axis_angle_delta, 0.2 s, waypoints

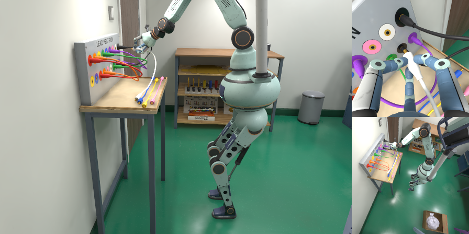R 584 -156 1039, 75 -37 -56, -66 -32 -68, 16, tips 0 -14 143, 16 6 145, -15 6 144. Base. Camera 273 1530 1245, 4 -93 -36, -100 -4 1

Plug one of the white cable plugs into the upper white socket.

position: 4.5 -0.6 0.3; rotation: -0.42 0.11 0.90 11.6; gripper: 0.1; thumb: 0.0 1.7 -1.1; index: -2.9 -1.4 -2.1; middle: 2.9 -1.3 -2.0
base: 0.0 0.0 0.0
